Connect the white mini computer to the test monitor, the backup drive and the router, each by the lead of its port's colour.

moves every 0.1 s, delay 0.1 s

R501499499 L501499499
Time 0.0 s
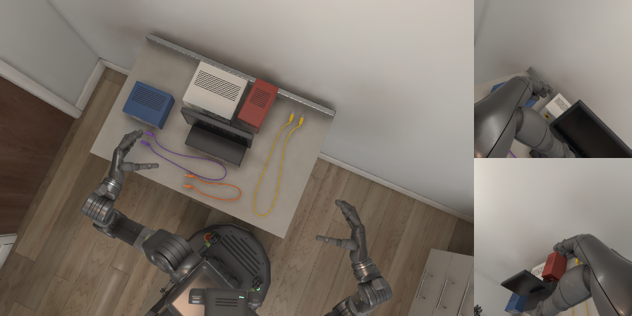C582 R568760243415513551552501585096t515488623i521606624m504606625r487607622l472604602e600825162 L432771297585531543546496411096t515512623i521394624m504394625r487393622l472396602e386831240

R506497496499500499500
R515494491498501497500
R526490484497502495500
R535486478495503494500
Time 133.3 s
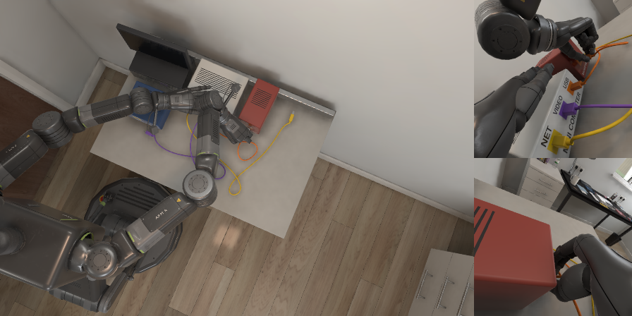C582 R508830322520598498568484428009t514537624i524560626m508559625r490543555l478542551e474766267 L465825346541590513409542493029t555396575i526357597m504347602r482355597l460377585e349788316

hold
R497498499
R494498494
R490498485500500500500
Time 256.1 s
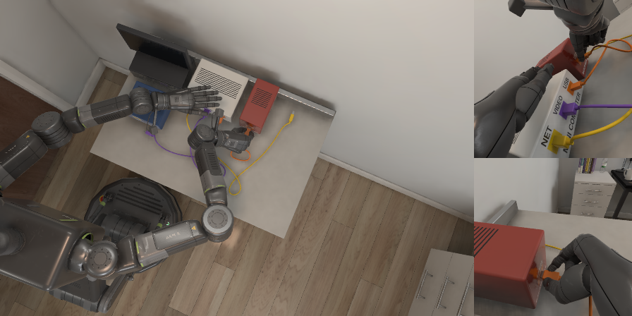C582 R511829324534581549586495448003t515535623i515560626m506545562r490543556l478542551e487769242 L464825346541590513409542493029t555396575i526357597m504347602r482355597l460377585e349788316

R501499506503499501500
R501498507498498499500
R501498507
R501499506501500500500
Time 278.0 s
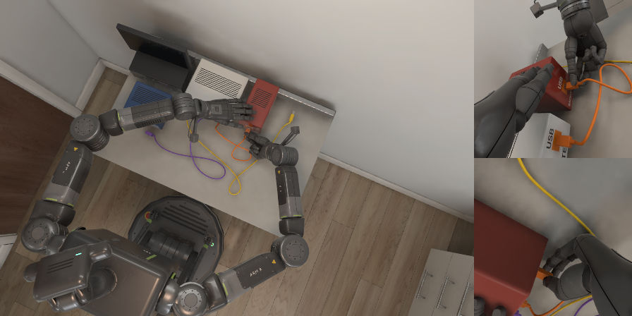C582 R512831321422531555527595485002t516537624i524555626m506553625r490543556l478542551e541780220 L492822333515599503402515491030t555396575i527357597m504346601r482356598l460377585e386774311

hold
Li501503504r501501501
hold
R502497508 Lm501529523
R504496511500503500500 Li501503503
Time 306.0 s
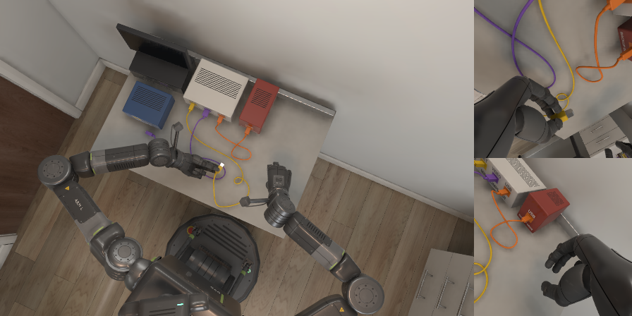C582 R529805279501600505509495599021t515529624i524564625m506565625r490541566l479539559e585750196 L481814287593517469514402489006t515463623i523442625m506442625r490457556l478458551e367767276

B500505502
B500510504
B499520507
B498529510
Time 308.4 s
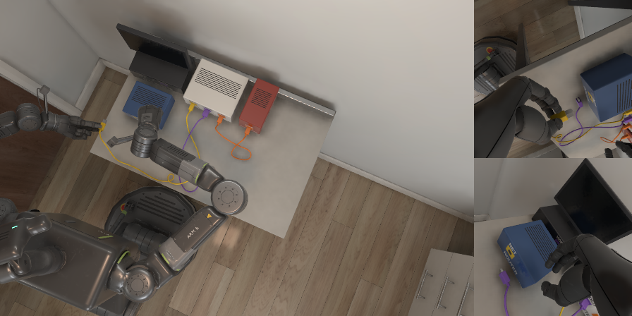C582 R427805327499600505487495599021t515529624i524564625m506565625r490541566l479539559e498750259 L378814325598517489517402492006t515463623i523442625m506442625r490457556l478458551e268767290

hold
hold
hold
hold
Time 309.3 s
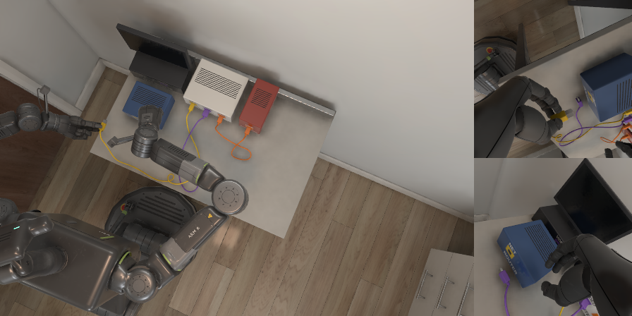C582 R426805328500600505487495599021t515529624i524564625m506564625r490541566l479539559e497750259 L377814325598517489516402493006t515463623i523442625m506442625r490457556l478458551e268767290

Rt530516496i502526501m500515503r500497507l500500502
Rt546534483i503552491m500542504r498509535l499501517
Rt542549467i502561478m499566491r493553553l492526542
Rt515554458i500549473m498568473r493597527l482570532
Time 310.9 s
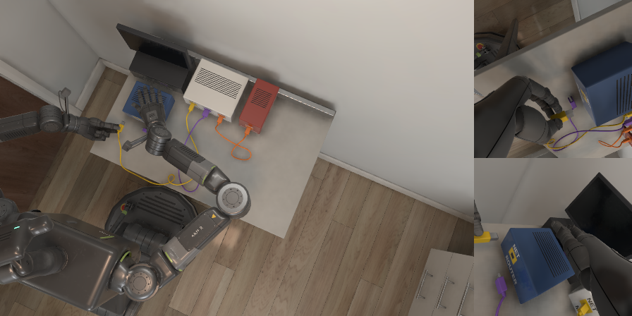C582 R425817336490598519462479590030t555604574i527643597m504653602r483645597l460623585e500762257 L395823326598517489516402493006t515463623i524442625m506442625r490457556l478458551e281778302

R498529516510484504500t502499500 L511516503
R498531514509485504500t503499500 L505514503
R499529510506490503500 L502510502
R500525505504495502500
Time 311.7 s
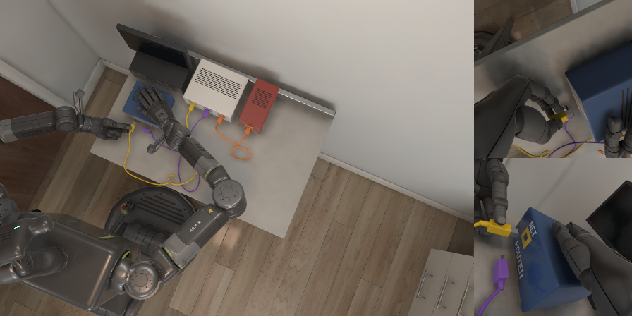C582 R423837344478593530444463574031t556604574i527644596m505655600r483646596l460623585e496773258 L399831328598517489516402493006t515463623i524442625m506442625r490457556l478458551e285782303

R500521500m500497503r500499502
R500525499m500497504r499499502
R500525499r499497504
R501524498r500495506l500498503
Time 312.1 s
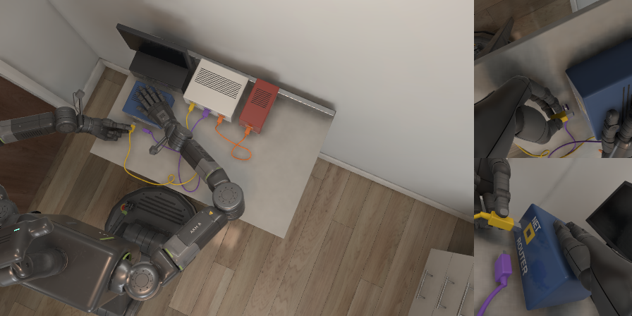C582 R423839345475591533445459572032t555605572i527647592m505657597r483648593l460624583e496777258 L399830327598517489517402492006t515463623i524442625m506442625r490457556l478458551e285782304

Rt501498503i499496505m499494507l500497503
Rt501498504i499495506m499494508r500494507l500497504
Rm500493508
Rt501497504i500495507m500493508r500494507l500497503
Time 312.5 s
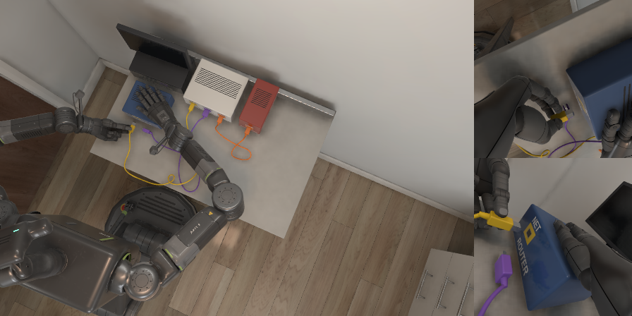C582 R422839345474591534445458572032t555605572i526646593m504657598r482648594l460625583e495777258 L399830327598517489516402492006t515463623i524442625m506442625r490457556l478458551e285782304

Rt501497504i500494507r500493508
Rt501497505i500494507m500491510r500493508
Rm500491510r500492509l501497504
Ri500493508m500491510l501497504 L501500502500501500500
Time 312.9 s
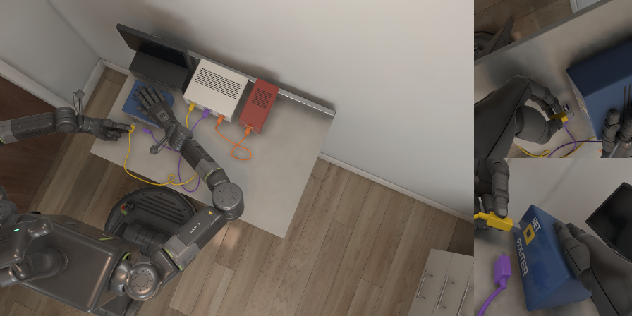C582 R422839345474590534445457572031t555604574i526645594m504656599r482647595l460623584e495777258 L399830327598517489516402492006t515463623i524442625m506442625r490457556l478458551e285782304

R503525497t501496505i500492508m501490510r501492509 L501501504
Rt502496505i501492509m501490511l501497503
Rt502497504m501490511r501492509
Ri500492509
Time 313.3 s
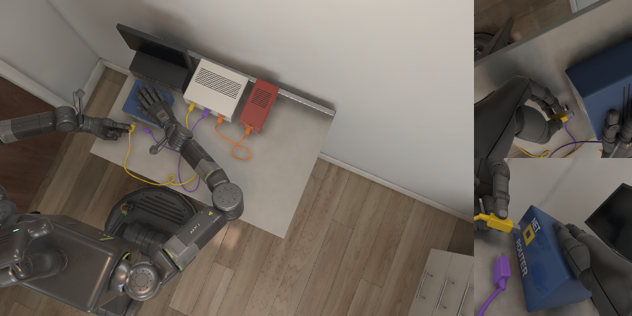C582 R422839346474590535445456571031t556604574i527645595m504655600r482646596l460623585e495778257 L399831328598517488516402492006t515463623i524442625m506442625r490457556l478458551e285782304

Rm500490511
Rr501492508 L501500502
Rt502497504i500492508m501490510 L502500504499499501500
Rm501489510 L503501507499499502500
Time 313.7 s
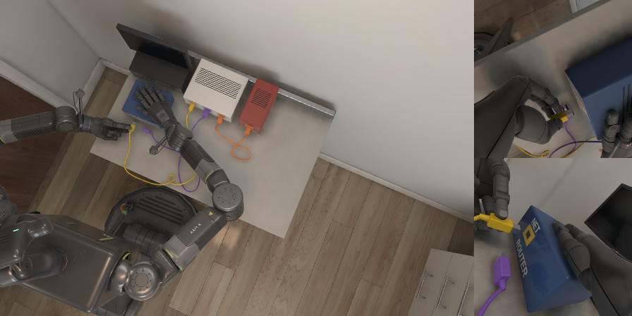C582 R422838346473590535445456571031t556604575i527644596m504654601r482645597l460622585e495778257 L399830328598517489517402492006t515463623i524442625m506442625r490457556l478458551e285782304

Ri500492508r501492508 L503501510499499503500
Rt503496503i500492508 L503501510499499503500
Rm500489511 L502501508499499503500
Rt501497504
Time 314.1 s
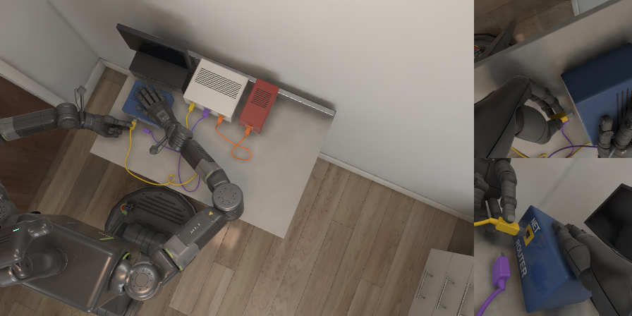C582 R422839346473590535445456571031t556603575i527644596m505654601r483645597l461622586e495778257 L400831331597521490520402494006t515463623i524442625m506442625r490457556l478458551e288782305

Rt503497503r500492508
Ri499492509m500488512 Lt509451466
Rt501498503
Ri499491509 L502500503499499500500
Rt500498503i499492508r500492508 L503500507498499501500
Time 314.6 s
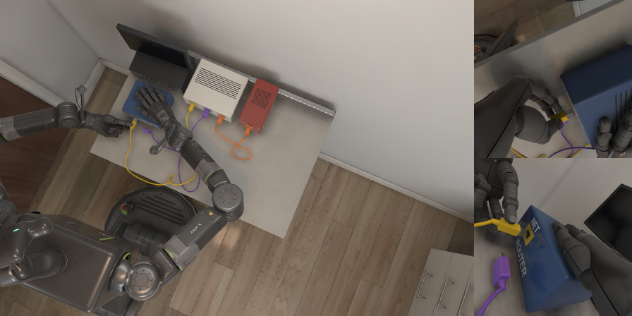C582 R422839346473590535445456571031t556603575i527644596m505654601r483645597l461622586e495778257 L400831331597521490521402494006t515463623i524442625m506442625r490457556l478458551e288782306

L504499509497498501500
Ri500491509 L504499509499499503500
Rm500488512
Rt500498503 L502500506500499498500
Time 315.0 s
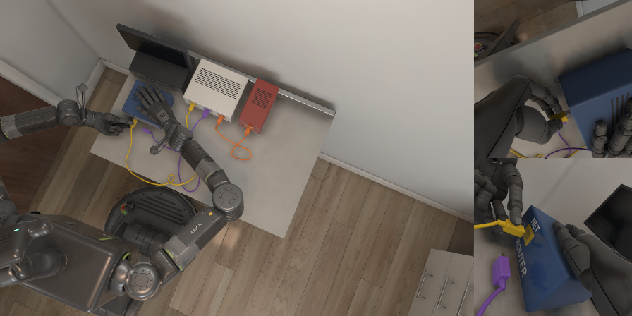C582 R422838346474590535445456571031t555604575i527644596m504654601r482645597l460622586e495778257 L400831333597524491523403496006t515463623i524442625m506442625r490457556l478458551e290782307

Rr501492509 L502501506499499495500
Rt500498503l500499502 L502500506500499497500e499498500
Rt499499503m500488513 L502499506501499501500
Rr501492508l500499501
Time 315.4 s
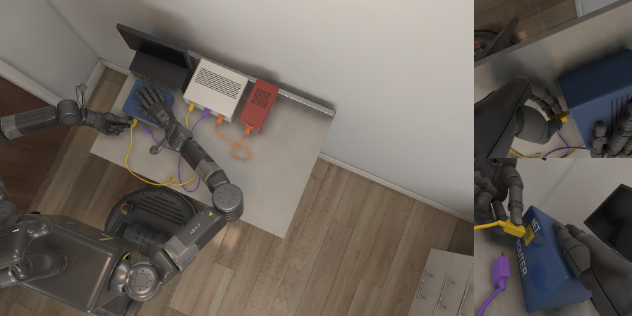C582 R422838346474590535446456571031t555604575i527644596m504654601r482645597l460623586e495779257 L400831333597521491520402497006t515463623i524442625m506442625r490457556l478458551e289782307

Rt500498503m501488512r501493507l500497503
Rr501492507l500498502
Rr501492508l500499500
Rt501498502m501489511r501492508
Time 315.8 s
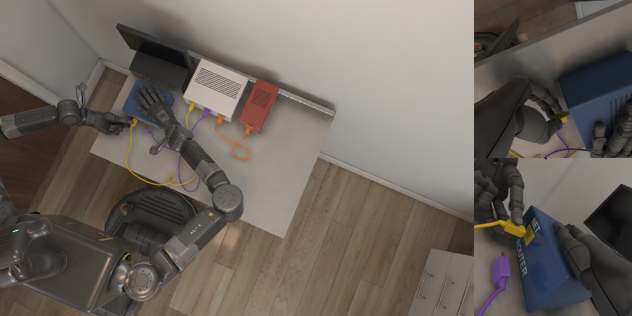C582 R422838346474590536446456571030t555604575i527644596m504654602r482645597l460622586e495779257 L400831333597522492522402497005t514463623i524443624m506442625r490457556l478458551e289782307

Rt500499502l501500500 L504499503t511451466m498528482
Rt499499502i500490510l501499502
R502526494 L504498504499499500500
R502526493t500499502l500500501 L505497506498498500500
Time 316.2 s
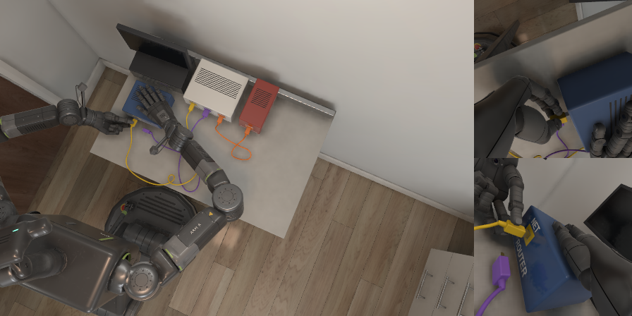C582 R422839346473590536446456571030t555604574i527644596m504654601r482645597l460622586e495779257 L400831334597522492522403497004t514463623i523446624m506442625r490457556l478458551e289782307

R501526492t499499503 L506497508497497500500
R501526491t500499502r502492509l499500500 L506497509497496501500t512451465m498529481
Rt501498502m502487512
R501526492l500499501 L505497508
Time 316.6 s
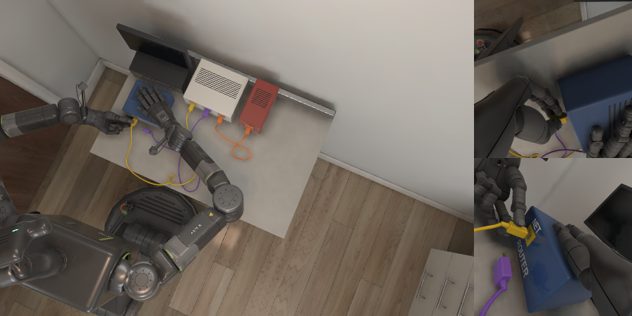C582 R422839345474590535446456572030t554605575i525644596m503654601r481646597l460623585e496779256 L401831335597524494524403502004t513463623i523446623m506441625r490457556l478458551e290781308

R501525494i502489511m503487512l501500500 L504498505502500498500
R502525496r503492509l501499501 L502499502504501497500i495526484m498529480
R503525497t503498502m503487513l501500500 L502499501505501497500
Rt503498502m503487513r502493508l500500499
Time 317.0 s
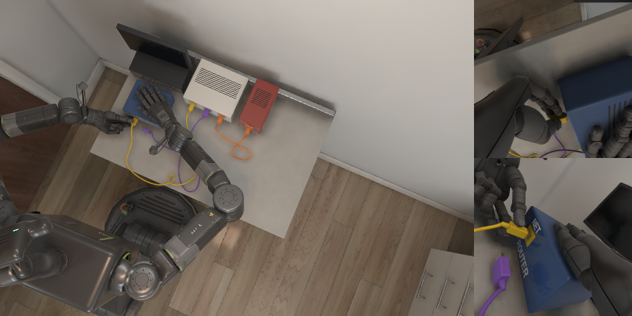C582 R423839346474590535446456572030t555604575i527644596m504654601r482645597l461622586e496779257 L401831335597523494523403499004t513463623i523446624m506442625r490457556l478458551e290782307

Rt501499502i501489511m502487513r502492508l499500499
Rt501498502r502491509l499500498
Rr501493507l498500498
Rt501498501r501492507l498500498
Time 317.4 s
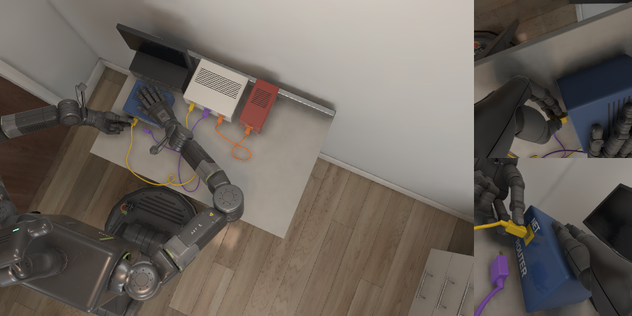C582 R423838346474590536446456571031t557603574i527644597m505654602r483645598l461622587e496779256 L401831335597522495522403498004t514463623i523446624m506442625r490457556l478458551e289782307

Rt500499502l498501497 L502501502500500500500
Ri500489511l498502496 L501501503
Rt498499502m501487513r500491508l498502495
Rt501498502r500492508l498503494 L501501503
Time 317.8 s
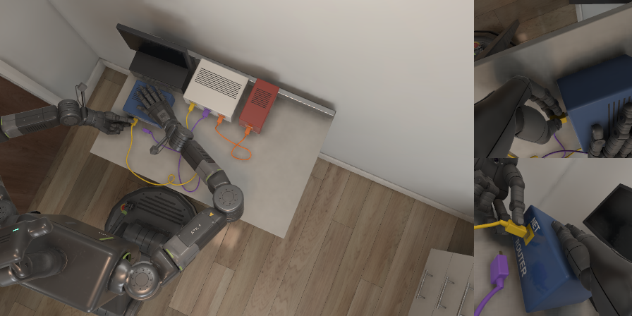C582 R423839346474590536446456571030t557604574i528644597m505654602r483644597l460622586e496779257 L401831335597523495522403498004t514463623i523446624m506442625r490457556l478458551e289782307

Rt501498502i499489511m500486513l498503493
Rl499503495
Rt503498502l501499501 L501500502
Rr500491509
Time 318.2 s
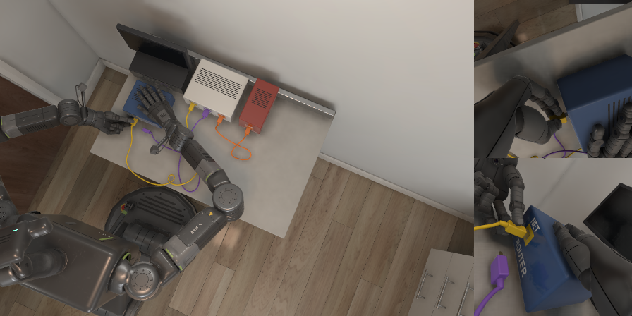C582 R423839346473590535446456571030t554604575i527644597m505654601r483645597l458626580e495778257 L401831335597522495522403497004t514463623i523446624m506442625r490457556l478458551e289782307

Rt502498502i499488511l501497504
hold
Rr500491509
Rt502499501 Lt507471487i498514493m499516491
Rt501499501r500491510 Lt500499500i500501500m500501500
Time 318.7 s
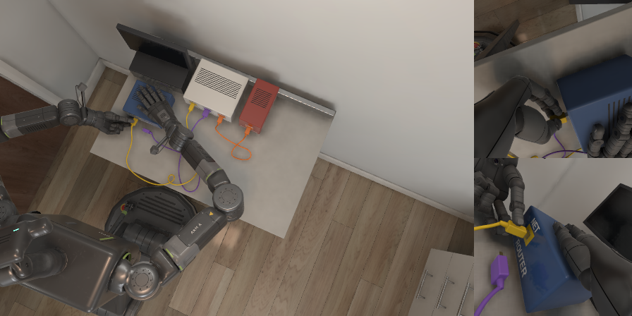C582 R423838346473590536446456571030t554604575i527643597m504654602r482644597l460623585e495778257 L401831335597523495522403497004t514463623i523446624m506442625r490457556l478458551e289782307

Rt502498501 Lt500501500i499499500m501499500
Rm501486513 Lt500501499i499498500m501499500
Rt502499501 Lt500501499i500497500m500499499
Ri500489511r501491509 Lt500502499i500497500m500498499
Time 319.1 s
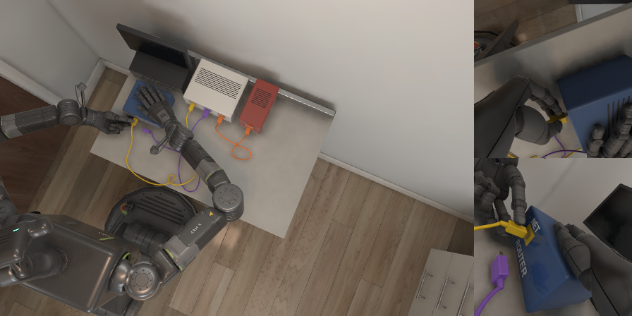C582 R423838346473590536446455571030t554604574i527643597m504653602r482645598l460623585e496779257 L401831335597522495522403497009t514465623i523445624m506439626r490457556l478458551e289782307

Rr501492508 Lt501506500i500491501m500496499r500500503l501502502
Rt503498501 Lt501505501i500489502m500496500r500501504l501502503
L501502501t501503501m500497500r500502507l501502506
Rr501491509 Li501499501
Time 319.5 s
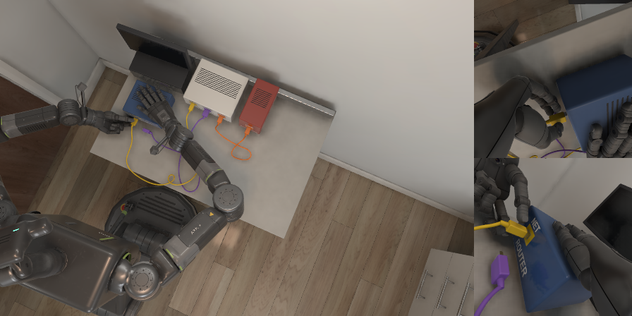C582 R423839346474590536446456571030t555604574i527644596m504654602r483645598l460623585e496779257 L401831335597522495522402497020t514471624i523435625m506436625r490458559l479460554e289782307

Rr500491509 L501502501500502500500i501503500r500500503l500500503
Rt502498502 L501502500500507500500r500500502l500500502
Rt501498502 L501502500500510500500m501497501r500500502
L501502499501512500500m501496501l501500502
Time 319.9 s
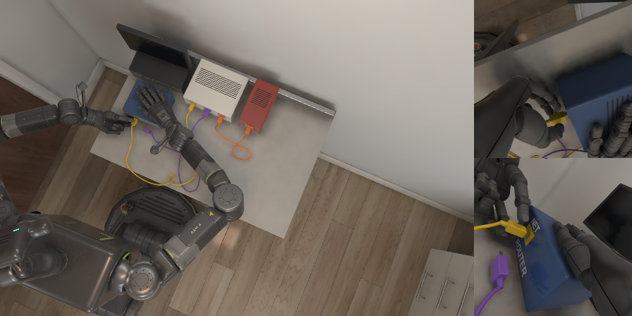C582 R423839346474590536446456571030t555604574i527644597m505654602r483645598l460623585e496779257 L401831335597522491522403496020t515471624i524436625m506437625r490459564l478461558e290782307

L501502499501512499500r500500501
Rt504498501r500491508 L501502500501513499500
Rm501486514 L500502500500510500500
Rt503498501 L500502501500506500500
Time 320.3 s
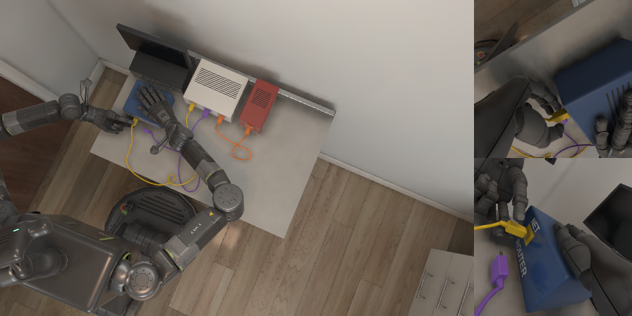C582 R423838346474590536446456571030t555604574i527644597m505653602r483645597l460623585e495779257 L401830333594522475521403491020t515471624i524436625m507436625r490459566l479461560e292783309

Rt502498501r500491509
Rt501498502i499488512m500486513 Lm500497501
Rt502498502
Rr500490510 Lt500498500i500503500m500501500
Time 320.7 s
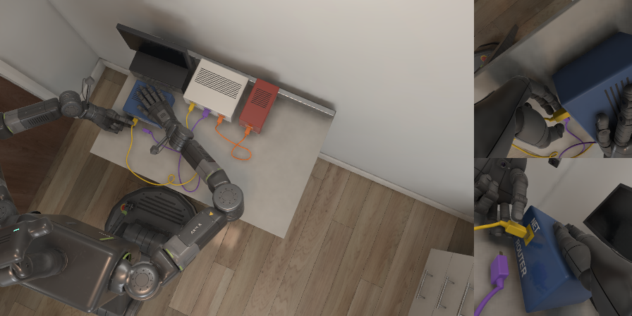C582 R423838346473590536446456571030t554604574i527644597m504654602r482644597l460623585e495778257 L401830333593522472520403491020t515471624i524436625m507435626r490459566l479461560e292783309

Rt501499501 Lt500496501i500505500m500505500
Rt500499501i499488511r500491510 Li500505500m500506500
Rm501486513r500491509 Lt500496500i499499500m500505500
Rr500491509 Lt500494500m500506500
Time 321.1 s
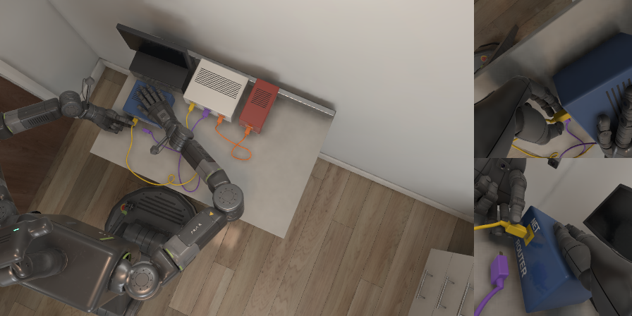C582 R423838346473589536446455571030t553604574i527643597m504653602r482645598l460623585e496779257 L401831333593522472520403491012t515467625i524439626m507441626r490459566l479461560e292783309

Rt502499501 Lt500494500m500506500
Rt497501502 Lt501491497i500506498m499505497l500500499
Rt502499501 Lt504472487i498516495m499513492r500500498l500500498
Rt499500501m501486513r500492508 Lt507455472i496526489m498523485r500500497l500500497
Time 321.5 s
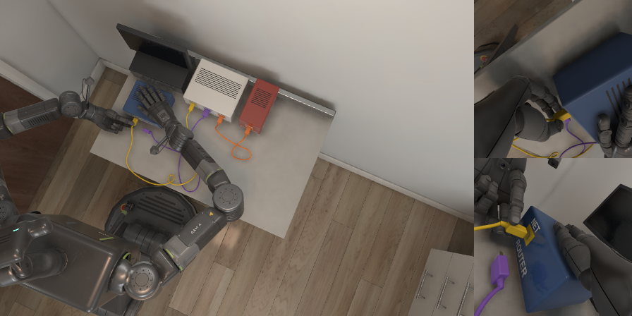C582 R423838346474589536446455571029t553604575i526643597m504653602r482644598l460623585e496779257 L401831333593522472520402491007t515463624i524440625m507444625r490459565l479461559e292783309

Rt496500501i500489511r501492508 Lt507453470i495527488m498524485r500500497l501500497
Rt496501501 Lt506460476i496523490m498521488r500500497
Rt496501501i501489511 Lr500500497l501499498
Ri501488511 Lt507457474i494524489m498522487l501499498
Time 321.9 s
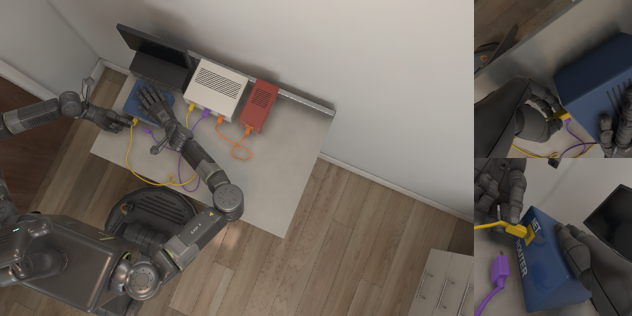C582 R423839346474590536445455571029t552605574i526644597m504654602r482645598l460623585e496779257 L400831332593522471520403491005t516462624i527441625m506444625r490459561l479461556e292783308

Rm502486513 Lt507453469i492526488m498525485r500499497l500500498
Rt498500501 Lt509449463i491529485m497527482l500500498
Lt509447460i493531483m497529481r500499497l500500498
L502500502l500499498
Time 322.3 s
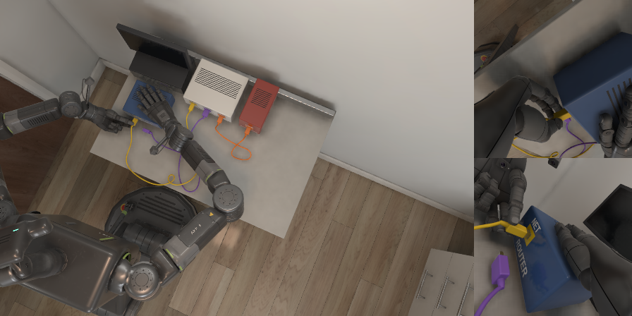C582 R423839346474590536446456571029t551605574i526644596m504654602r482645598l460623585e496779257 L401831332593522471520403491005t515462624i524441626m506445625r490458558l479460553e292783309

Rt500499501r502492508 Lr500499498
Rm502486513 Lt509450465i494529485m498526483l500499499
Lt510447460i494532483m498528481r500499499l500499499
R501526493 L503500505500498500500
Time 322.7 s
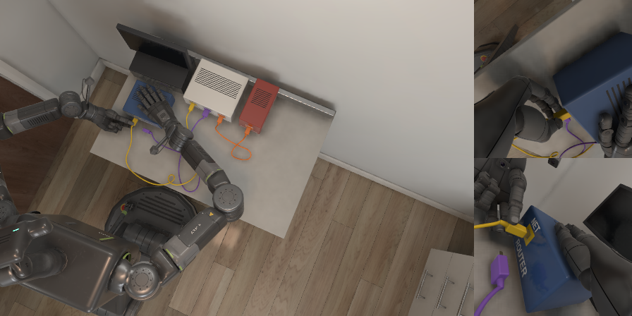C582 R423839346474590536446456571029t551605574i527643597m504654602r483645598l460623585e496779257 L401831332593522472520403491005t515462624i524441626m506445625r490458556l478459551e292783309

R500527491t499500501i501488512 L505498510499495501500
R499528489m502485514r501492508 L506496515498493501500
R498529487i501488512m502485514 L507495519498492501500
R498530487t501499501l501499501 L507495520500493500500
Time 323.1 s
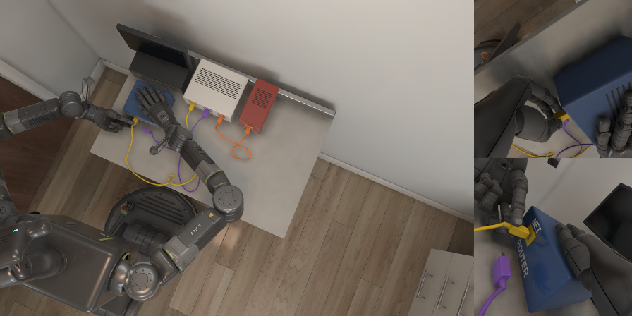C582 R422839345474590535447456572029t549606574i525644596m503654601r481646596l460623584e496780256 L402831334594523476522403495004t514462624i523441626m505445625r490457556l478459551e293783309

Rm504484515 L506495517501495499500
R499530491i504487513r504491510 L503496512502498498500
R501530496t504498502i505486513m506483516l501499502 L501498504503502498500
R503529499r505490511 L499500501504503498500
